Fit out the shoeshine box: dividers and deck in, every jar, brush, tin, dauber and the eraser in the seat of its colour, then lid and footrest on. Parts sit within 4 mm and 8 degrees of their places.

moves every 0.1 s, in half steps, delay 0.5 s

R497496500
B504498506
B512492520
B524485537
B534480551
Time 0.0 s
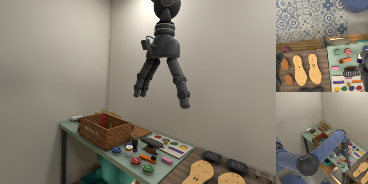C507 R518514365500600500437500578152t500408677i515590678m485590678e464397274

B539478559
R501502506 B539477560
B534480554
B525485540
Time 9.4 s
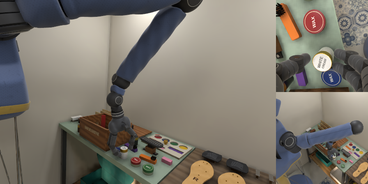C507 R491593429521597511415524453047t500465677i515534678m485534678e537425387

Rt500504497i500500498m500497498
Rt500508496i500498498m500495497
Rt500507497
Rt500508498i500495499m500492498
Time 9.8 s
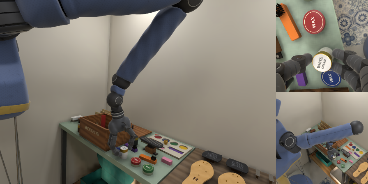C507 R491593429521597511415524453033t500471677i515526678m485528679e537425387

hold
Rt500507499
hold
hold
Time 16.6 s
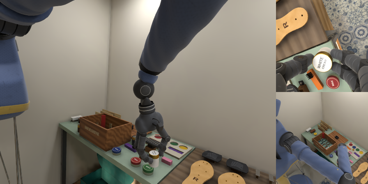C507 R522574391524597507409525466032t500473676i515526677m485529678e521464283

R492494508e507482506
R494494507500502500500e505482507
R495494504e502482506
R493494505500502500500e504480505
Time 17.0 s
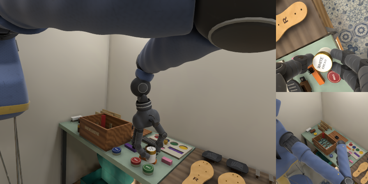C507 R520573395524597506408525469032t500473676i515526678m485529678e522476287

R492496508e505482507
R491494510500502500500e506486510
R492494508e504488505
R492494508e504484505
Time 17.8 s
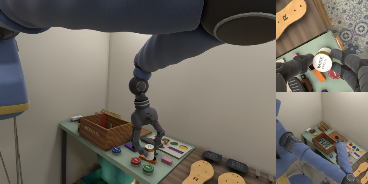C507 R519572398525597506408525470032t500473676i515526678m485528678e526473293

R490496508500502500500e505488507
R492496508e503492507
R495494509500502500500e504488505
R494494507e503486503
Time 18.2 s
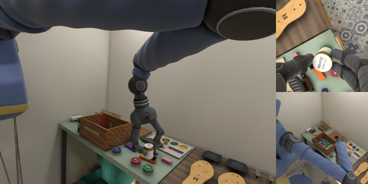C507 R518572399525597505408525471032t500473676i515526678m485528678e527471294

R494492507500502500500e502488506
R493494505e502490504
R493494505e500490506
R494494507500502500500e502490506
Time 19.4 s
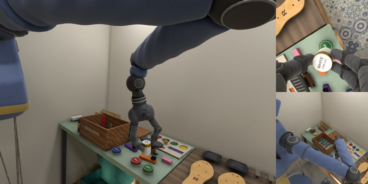C507 R516571404525597504406525475032t500473676i515526678m485528678e532464304

R482486531500508500500e518464553
R482486531500508500500e516460554
R481486532500508500500e515466557
R474482543499510498500e518462581
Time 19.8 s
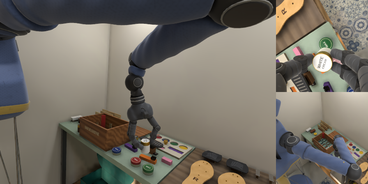C507 R514569407526597503406526477032t500473676i515526678m485528678e535462311

R468478559499514498500e520452611
R462476572498516496500e518444633
R458476578498518496500e510446641
R457476578499518498500e498450637
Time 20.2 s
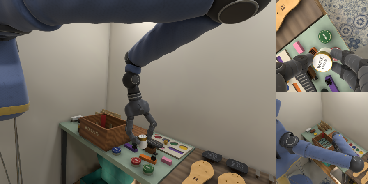C507 R511568413526597502405526482032t500473676i515526678m485528678e538456321

R455476579499520498500e491452636
R454474584500520496500e485454636
R451474591500520496500e475460640
R448476595500520496500e466462637
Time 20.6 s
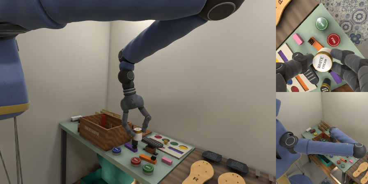C507 R504563427528596498404528494032t500473676i515526678m485528678e543443353

R448474599500520496500e459462632
R446476600501518497500e451468624
R446478596501514497500e446466615
R451480585501512497500e439446603
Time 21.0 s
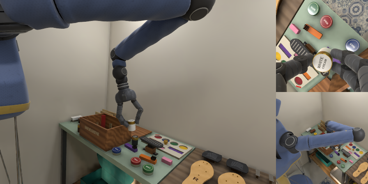C507 R497560442530595494405530506032t500473676i515526678m485528678e540435377

R460482571501510497500e436436587
R471486551e452450557
R484492528500502500500e473472528
R493496509e490490508
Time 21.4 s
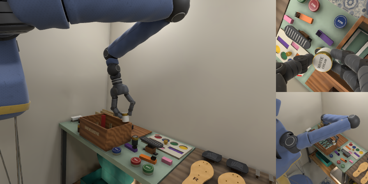C507 R486555463532594489408533519032t500473676i515526678m485528678e531426407

R498496501
hold
R496496500502500499500
Rt500506498i500496499
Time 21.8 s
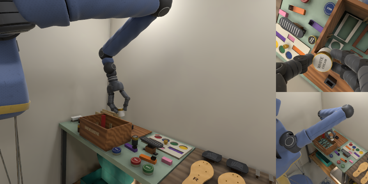C507 R479552477533594487410535525032t500473676i515526678m485528678e517413428

hold
R498500501
R498512501e491492510
R498530501e484490519
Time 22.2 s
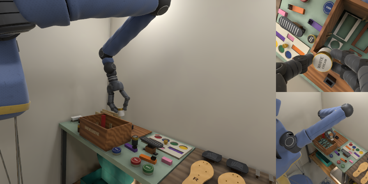C507 R479552478533594488410535525032t500473676i515526678m485528678e516412429

R498552501498502501500e491516525
R500572500496502502500e504552526
R500584500e509568527
R500588500499500503500e506570526
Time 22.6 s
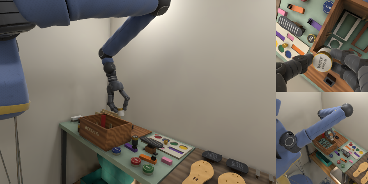C507 R479553478533594488410535525032t500473676i515526678m485528678e516412429

R499584498e513582516
R497572499e516580508
R497552497
R496530500
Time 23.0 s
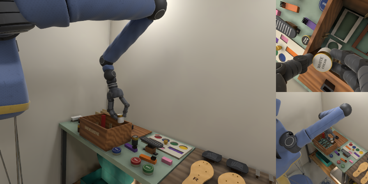C507 R479566478532594486410535525032t500473676i515526678m485528678e514415434

R496510500
R497500499
hold
hold
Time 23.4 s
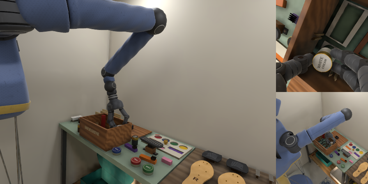C507 R480583478531594485409534525032t500473676i515526678m485528678e516431439

hold
hold
R496500500
R496506500501500497500
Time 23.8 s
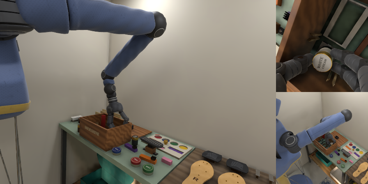C507 R479586478531594485409534525032t500473676i515526678m485528678e516435440

R497508499
R497508499
R497508499
R497508499
R498506501
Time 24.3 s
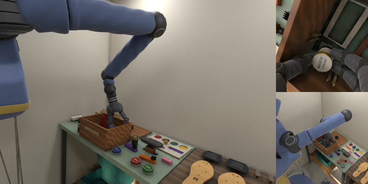C507 R479587478531594486409534525032t500473676i515526678m485528678e516436440

hold
hold
hold
hold
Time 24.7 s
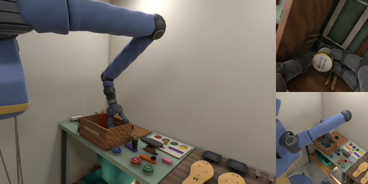C507 R479589478532594486410534525032t500473676i515526678m485528678e516437441

hold
hold
hold
hold
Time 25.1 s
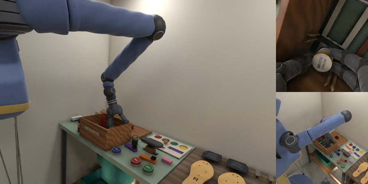C507 R479590478532594486410534525032t500472676i515526678m485528678e516438441

Rt500504499i500498499m500495498
Rt500501500i500499500m500499500
Rt500499500i500501500m500501500
Rt500498500i500503500m500502500
Rm500502500
hold
R497492499m500499500
R496482500m500499500
R492462501498498501500
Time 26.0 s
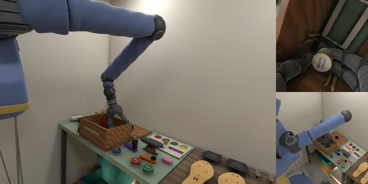C507 R479590478532594486410534525035t500470677i515526678m485529678e516438441

R490436502497496503500
R497414499497488510500i500501500
R516398491493474520500t500499500e536426414
R540398481489460531500m500501500e548426381
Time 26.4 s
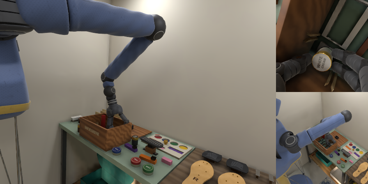C507 R479588478532594486410534525037t500469677i515529678m485530678e516437441

R559410476487450538500
R572436470490446539500
R578470470494448537500
R575510471497450536500e550550391
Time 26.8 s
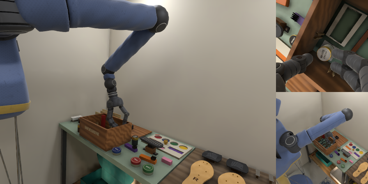C507 R479575478528595486406530518037t500469677i515529678m485529678e517429436

R563550474499450535500e546578416
R549576478501452534500e536586444
R531582485502460527500e528592467
R514574492504470520500t500496500i500504500m500504500e519582483
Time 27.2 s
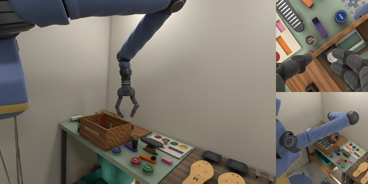C507 R492559472507599486402505481039t500469677i515530678m485530678e528417408

R503552497505482511500e508550494
R499528498m500503500e503524501
R497510499502498499500
hold
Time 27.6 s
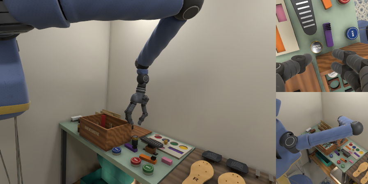C507 R505573468485598484418479446039t500469677i515530678m485530678e538434389

hold
hold
R497504499
R497514499e505532496
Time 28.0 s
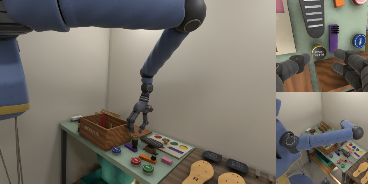C507 R505581467481597485424476439046t500465677i515533678m485534678e539441389

R496526500e508548492
R497536499e506544498
R497534499
R496526500
R498518501
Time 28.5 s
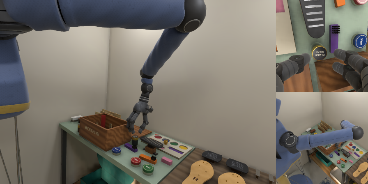C507 R505582467482597485424476439047t500465677i515533678m485534678e539441389

R497514499
hold
R497500499
Rt500504500i500496500m500496500
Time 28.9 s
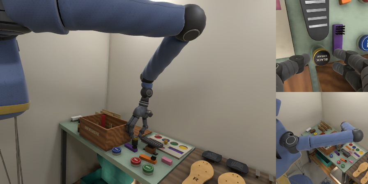C507 R505589467481597485424476439047t500465677i515533678m485534678e540449389

Rt500512500i500488500m500488500
Rt500512500
Rt500502500i500499500m500499500
Rt500503498i500499499m500499499
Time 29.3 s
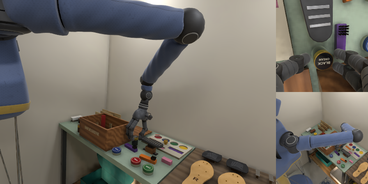C507 R505592467481597485424476439047t500465677i515533678m485534678e540451390

Rt500507497i500496498m500496498
Rt500508497i500494498m500494498
Rt500509497i500493498m500493498
hold
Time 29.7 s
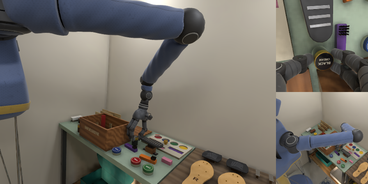C507 R505592467482597485424476439033t500472678i515527679m485527679e540451390

Rt500508498
hold
R497494499
R497484499
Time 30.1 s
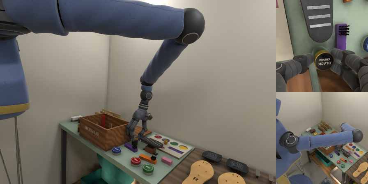C507 R505592467482597485424476439032t500472676i515527678m485527678e540451390

R497470499500502500500
R497448499502506499500
R498424501502512499500
R496400502502520499500e503454460
R496388500502526499500e503454454
R489386505504528498500e502460452
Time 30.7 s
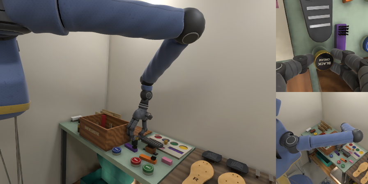C507 R505591467482597485424476439032t500472676i515527678m485527678e540450388

R480400510503530501500e500468463
R464426523503530501500e498480486
R445454535503528501500e497494510
R424478551503532501500e497504529
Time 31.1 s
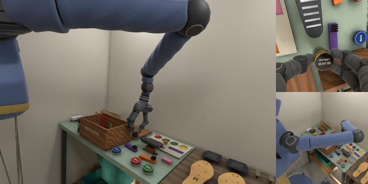C507 R505574467481597489418478448032t500472676i515527678m485527678e541441379

R408496560503538503500e497516540
R402504562504542505500e496528547
R400508563505542507500e495528550
R400514563505542507500
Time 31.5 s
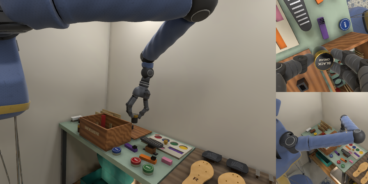C507 R501557469480598495409479464032t500472676i515527678m485527678e541436374

R400516563505542507500
R400518563506540508500
R404522561506538508500e488540559
R419528551505532507500e487540553
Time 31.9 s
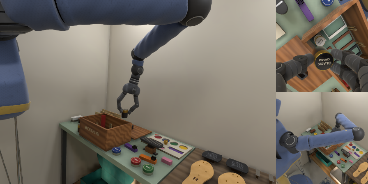C507 R484555482478598502403478489032t500472676i515527678m485527678e540438383

R438538538505526507500e490542539
R462560522503522507500
R482578509503522507500
R494586500502520506500
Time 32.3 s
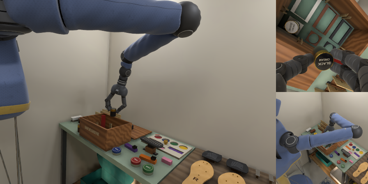C507 R463559495476596512405474518032t500472676i515527678m485527678e538445396

R499578498504516505500e502562488
R499558498503510503500
R499536498
R497516499
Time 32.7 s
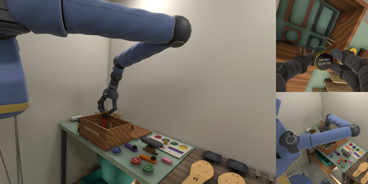C507 R450569504474595519413469538032t500472676i515527678m485527678e535457407

hold
hold
hold
hold
